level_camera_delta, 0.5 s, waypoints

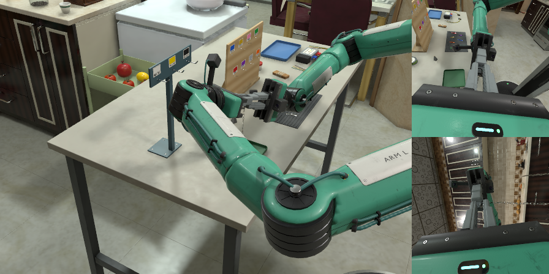R 120 512 925, -66 -33 -67, -25 94 -22, 12. L 105 499 910, 65 34 67, 72 1 -70, 11. Camera 811, 1 56 83, 100 -1 0

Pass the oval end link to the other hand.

R500500501499500500488 L500500500500500500490
